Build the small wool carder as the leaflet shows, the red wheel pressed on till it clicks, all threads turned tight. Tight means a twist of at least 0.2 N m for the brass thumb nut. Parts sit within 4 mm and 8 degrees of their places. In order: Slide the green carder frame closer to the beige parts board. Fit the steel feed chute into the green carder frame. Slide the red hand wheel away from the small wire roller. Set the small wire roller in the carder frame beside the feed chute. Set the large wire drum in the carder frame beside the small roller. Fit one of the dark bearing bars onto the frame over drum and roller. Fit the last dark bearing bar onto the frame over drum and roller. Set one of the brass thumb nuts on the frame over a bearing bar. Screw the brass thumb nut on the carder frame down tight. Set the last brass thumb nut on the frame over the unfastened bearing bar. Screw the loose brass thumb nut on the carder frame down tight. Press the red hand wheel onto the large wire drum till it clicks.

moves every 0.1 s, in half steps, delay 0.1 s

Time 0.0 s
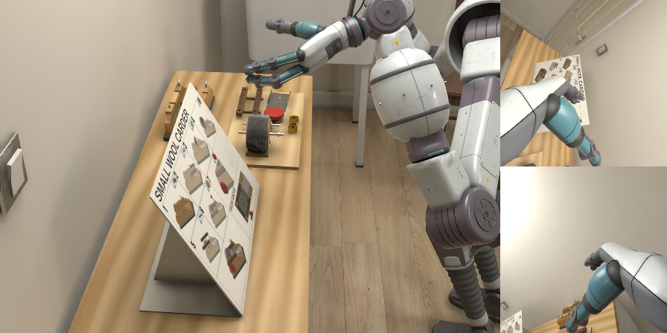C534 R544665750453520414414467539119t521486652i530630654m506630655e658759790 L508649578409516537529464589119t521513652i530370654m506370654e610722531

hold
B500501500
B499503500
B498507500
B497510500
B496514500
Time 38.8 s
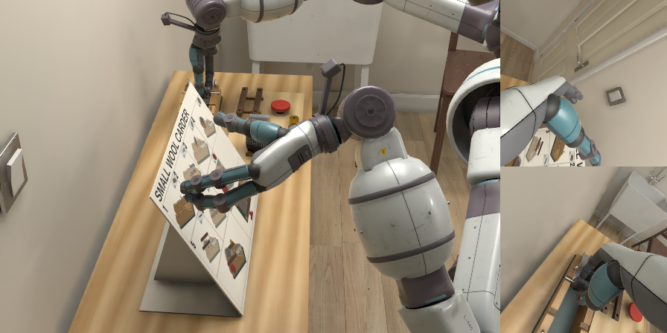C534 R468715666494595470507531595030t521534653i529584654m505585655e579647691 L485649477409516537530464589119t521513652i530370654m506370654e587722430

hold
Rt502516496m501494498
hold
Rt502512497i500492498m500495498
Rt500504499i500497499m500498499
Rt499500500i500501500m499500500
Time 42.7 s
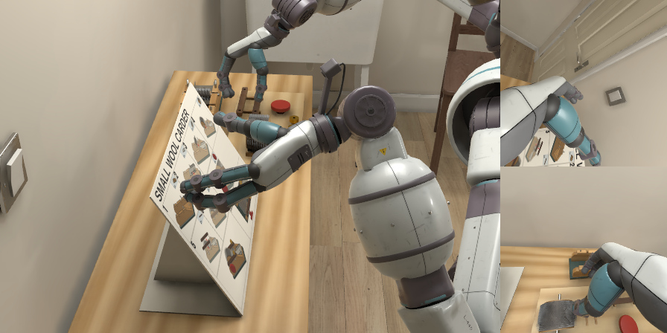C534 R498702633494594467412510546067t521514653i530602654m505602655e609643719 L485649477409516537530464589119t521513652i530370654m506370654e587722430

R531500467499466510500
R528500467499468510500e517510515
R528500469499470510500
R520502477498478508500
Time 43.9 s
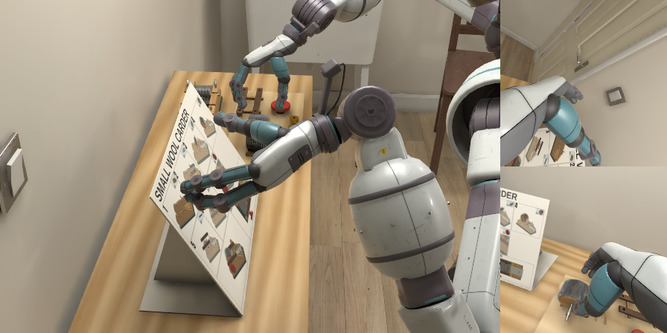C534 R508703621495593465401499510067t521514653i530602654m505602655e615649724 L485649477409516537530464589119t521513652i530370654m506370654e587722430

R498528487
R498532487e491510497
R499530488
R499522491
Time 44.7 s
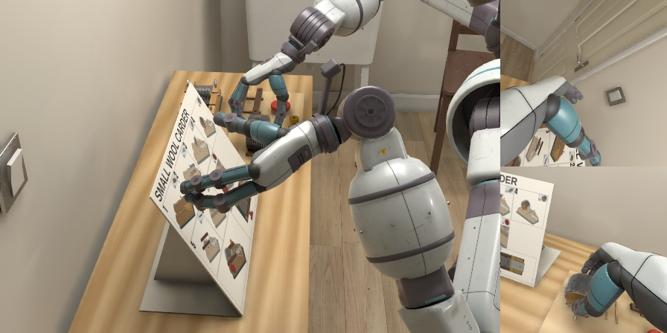C534 R507712617496593464401499510067t521514653i530602654m505602655e611654722 L485649477409516537530464589119t521513652i530370654m506370654e587722430

Rt500505500i500496500m500496500
Rt500506500i500495500m500495500
Ri500495500m500495500
Rt500504500i500495500m500495500
Rt500504500i500495500m500495500
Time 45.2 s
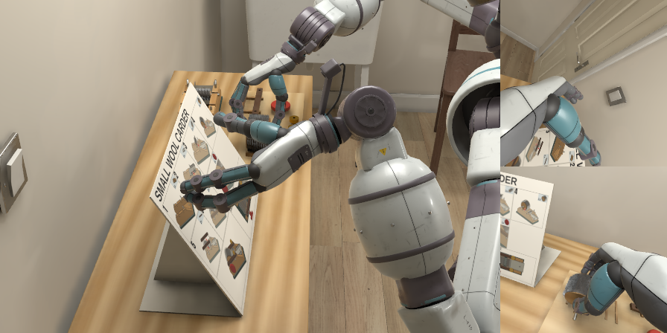C534 R507712618496593464401499510058t521519653i530598655m505597655e611654723 L485649477409516537530464589119t521513652i530370654m506370654e587722430

Ri500495500m501500500
Rt500504500i500501500m500502500
Rt500502500i500498500m500498500
Rt501511499i500492499m500494499
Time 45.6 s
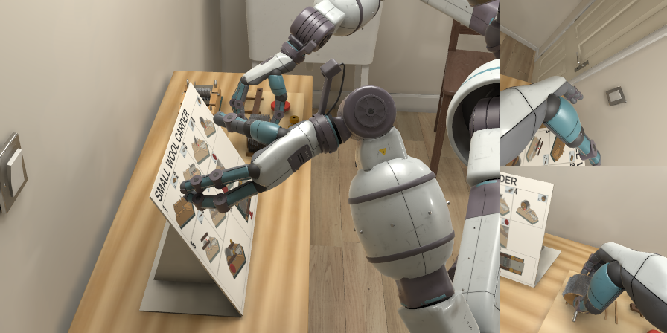C534 R507712618496593464401499510053t521522653i530594655m506596655e611654723 L485649477409516537530464589119t521513652i530370654m506370654e587722430

Rt501519496i500484497m500491498
Rt502522495i500484497m500491498
Rt502523495i500483497m500490498
hold
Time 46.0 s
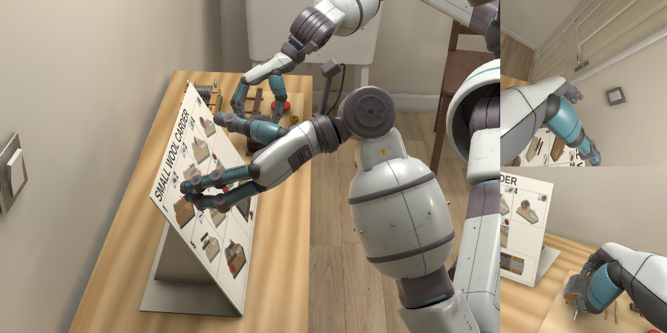C534 R507712618496593464401499510048t521524653i530593654m506593654e611654723 L485649477409516537530464589119t521513652i530370654m506370654e587722430

hold
R500490500
R498478501
R490456507
R481438515e505466497 Le500500500
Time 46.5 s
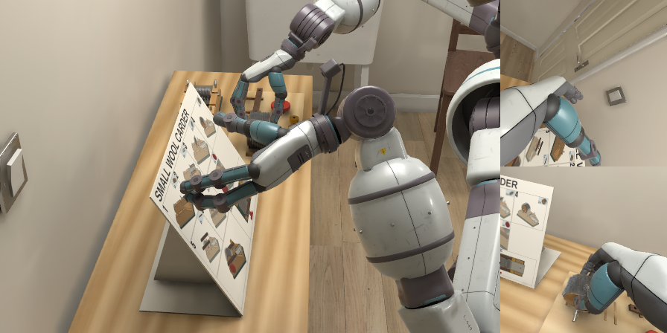C534 R507709618496593464401499510048t522524653i530592655m505593655e611653722 L485649477409516537530464589119t521513652i530370654m506370654e587722430

R471422524e505458497
R459416532500498500500e503460493
R449422539e496470491
R442438543500498500500e489480488
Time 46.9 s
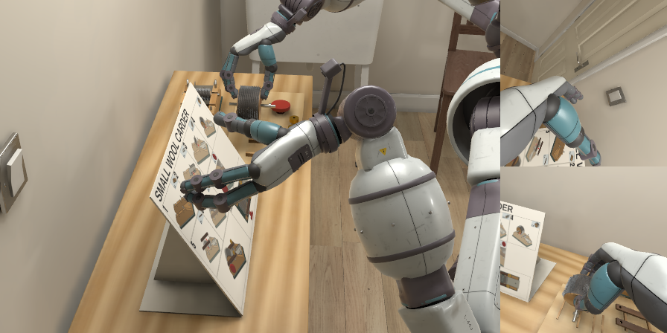C534 R500693623496593464400499509048t522524653i530592655m505593655e612645721 L485649477409516537530464589119t521513652i530370654m506370654e587722430

R432458550e485494488
R427478556500498500500e479506487
R422498560500498500500e475522488
R422514560499498503500e471528486
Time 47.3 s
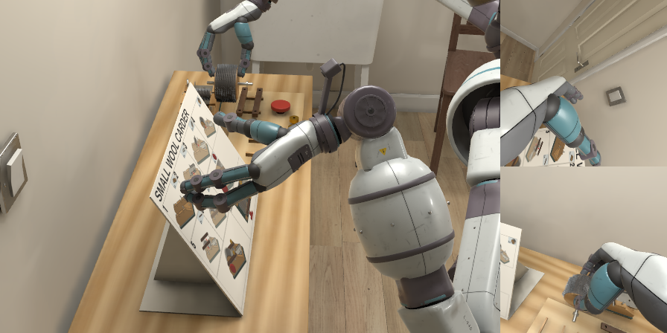C534 R485685635497593464400500508048t522524653i530592655m505593655e608644719 L485649477409516537530464589119t521513652i530370654m506370654e587722430

R427528556499498503500e470528484
R437534550
R454530536501500502500
R470522523
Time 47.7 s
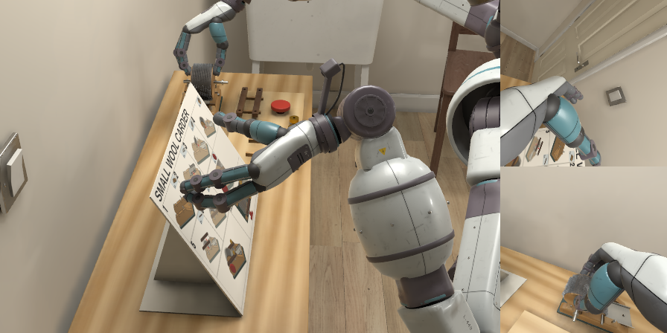C534 R470691646498593464400500506048t522524653i530592655m505593655e602650715 L485649477409516537529464589119t521513652i530370654m506370654e587722430

R485508510501500502500
hold
hold
hold
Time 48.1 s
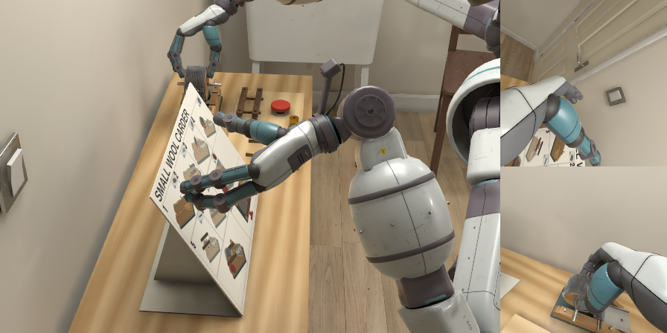C534 R467693648497593464400499506048t522524653i530592655m505593655e600653714 L485649477409516537530464589119t521513652i530370654m506370654e587722430

R502504499
R502510499
R500524500
R501538502e499516503
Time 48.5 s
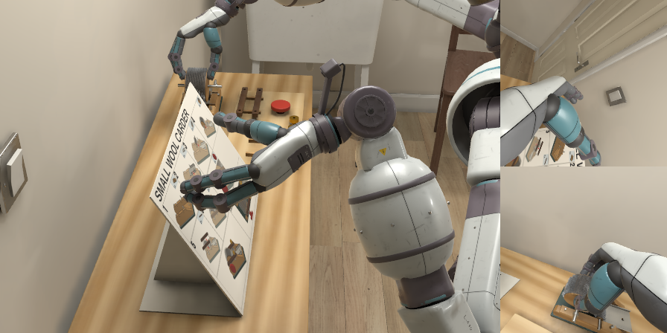C534 R467695648497593464400499506048t522524653i530592655m505593655e600653714 L485649477409516537530464589119t521513652i530370654m506370654e587722430

R501548502e499518503
R500548500e499522503
R502538499e502518503
R502532499e501514502
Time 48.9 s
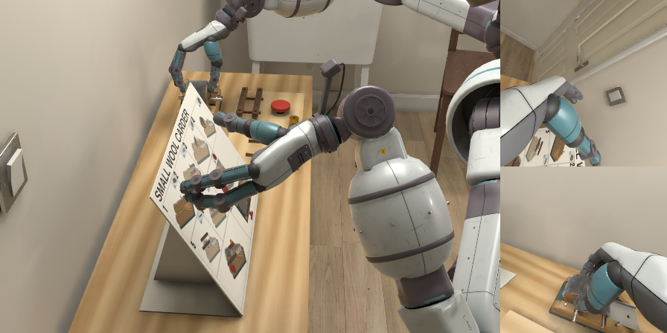C534 R467705648497593464400499506048t522524653i530592655m505593655e600658715 L485649477409516537530464589119t521513652i530370654m506370654e587722430

R500518500e500504500
R502512499e497508499
R500504500e500502500
hold
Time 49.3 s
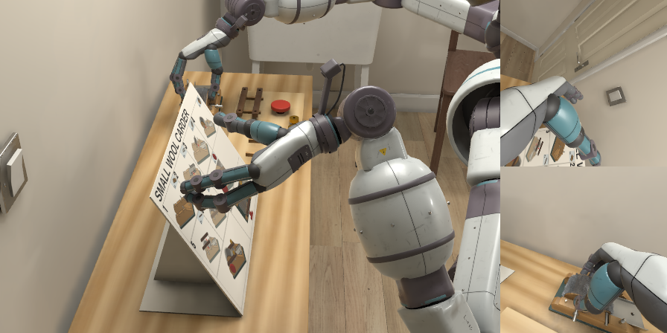C534 R467709648497593464400499506048t522524653i530592655m505593655e600660715 L485649477409516537530464589119t521513652i530370654m506370654e587722430

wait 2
R502500499t501518497i500488498m501494499
Rt500506499i500496499m500498499
Rt500499500i500501500m499500500
Rm500501500
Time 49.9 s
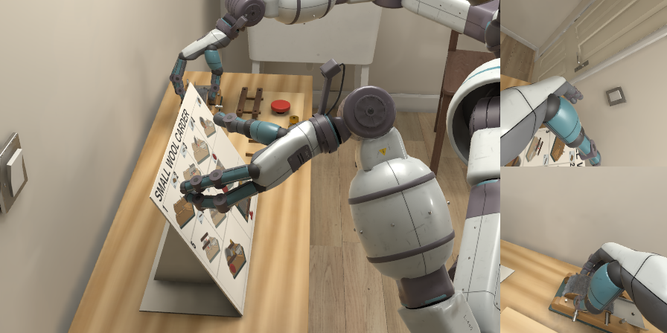C534 R467710648497593464400499506049t522523653i530593655m506593655e600660715 L485649477409516537530464589119t521513652i530370654m506370654e587722430

Rt500499500i500501500m500501500
hold
Rt500498500i500503500m500503500
Rt500494500i500507500m500506500
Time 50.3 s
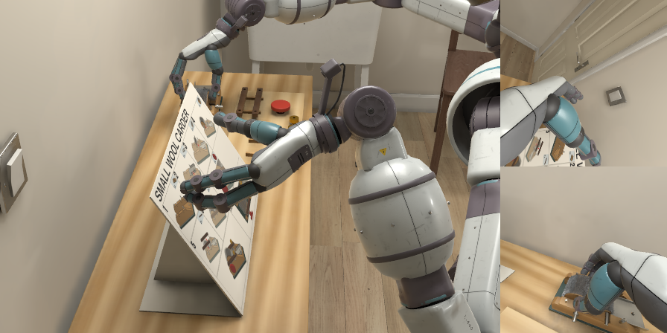C534 R468709648497593464400499506053t521521653i530594655m505595655e600660715 L485649477409516537530464589119t521513652i530370654m506370654e587722430

Rt500492500m500506500
Rt500495500
hold
hold
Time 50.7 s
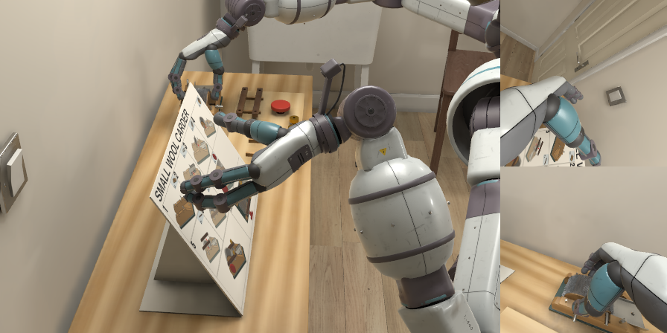C534 R468709648497593464400499506066t521514653i530601655m505601655e600660715 L485649477409516537530464589119t521513652i530370654m506370654e587722430

R500498500
R500490500
R500478500
R501466502500502500500
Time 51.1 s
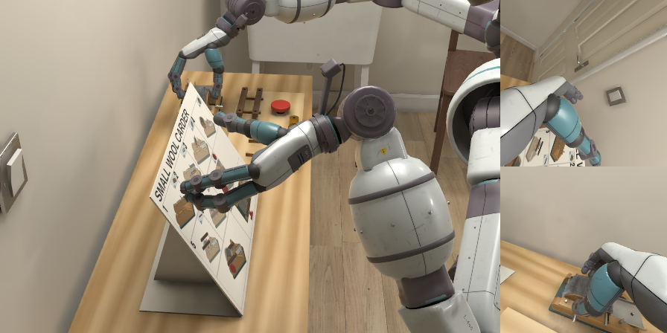C534 R468708648497593464400499506066t521514653i530601655m505601655e600659715 L485649477409516537530464589119t521513652i530370654m506370654e587722430

R506458506500506500500
R513462513500514500500
R523474520500524500500
R529490526500532500500e532462519
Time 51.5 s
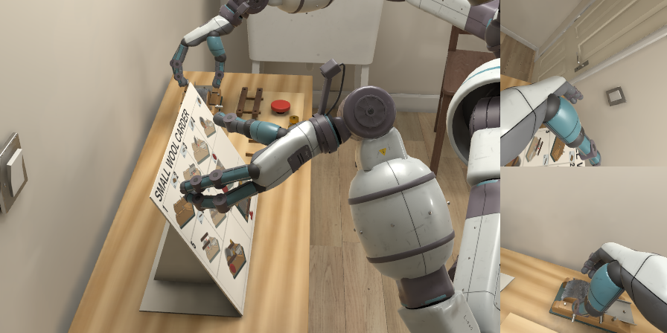C534 R469700650494593464401499514066t521514653i530601655m505601655e602655716 L485649477409516537530464589119t521513652i530370654m506370654e587722430

R532496529500534500500
R534498530502536499500
R534500530502536499500
R533500528502536499500
